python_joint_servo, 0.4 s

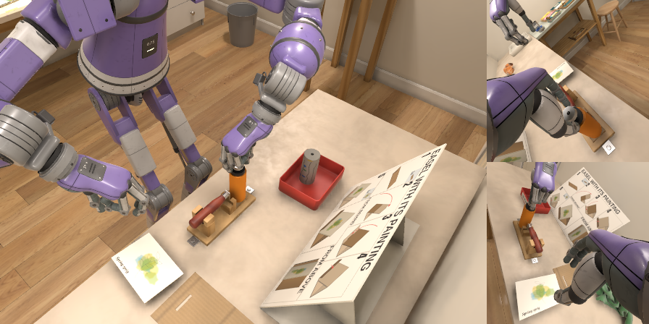R joints 34 66 9 105 90 -82 -30, 439 -370 222, 0 0 -100, 72 70 0, 51, tips 15 14 124, 24 80 125, 7 80 125, -10 40 66. L joints 105 18 -92 82 108 -56 -45, 473 -86 145, 0 0 -100, 19 98 0, 18, tips 15 -24 125, 15 -70 125, 6 -44 65, -10 -41 57. Torso joints 453. Base. Camera 887 -520 803, -46 50 -74, 72 69 2
right.servo_j([0.590, 1.160, 0.158, 1.839, 1.577, -1.437, -0.519])
right.gripper.move(0.051)
right.move_thumb(0.015, 0.014, 0.124)
right.move_index(0.024, 0.080, 0.125)
right.move_middle(0.007, 0.080, 0.125)
right.move_ring(-0.010, 0.040, 0.066)
left.servo_j([1.829, 0.311, -1.606, 1.435, 1.882, -0.974, -0.783])
left.gripper.move(0.018)
left.move_thumb(0.015, -0.024, 0.125)
left.move_index(0.015, -0.070, 0.125)
left.move_middle(0.006, -0.044, 0.065)
left.move_ring(-0.010, -0.041, 0.057)
torso.move(0.453)
base.move(0.000, 0.000, 0.000)

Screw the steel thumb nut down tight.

right.servo_j([0.590, 1.159, 0.158, 1.839, 1.576, -1.437, -0.520])
right.gripper.move(0.050)
right.move_ring(-0.010, 0.040, 0.065)
left.servo_j([2.034, 0.363, -1.892, 1.730, 1.381, -0.640, 0.308])
left.gripper.move(0.022)
left.move_thumb(0.015, -0.020, 0.125)
left.move_index(0.015, -0.072, 0.125)
left.move_middle(0.006, -0.044, 0.073)
left.move_ring(-0.010, -0.040, 0.066)
